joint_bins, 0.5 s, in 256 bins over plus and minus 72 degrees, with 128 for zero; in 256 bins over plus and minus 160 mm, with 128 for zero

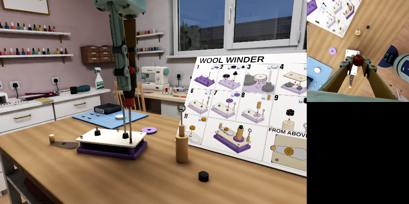R joints -1 22 125 0 34 79, 608 11 218, -1 0 -100, -98 -21 1, 31. Torso joints 160. Base. Camera 208 -296 270, 84 49 -22, 50 -87 -4

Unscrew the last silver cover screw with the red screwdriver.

128 128 127 127 129 51 0 128 128 128 128
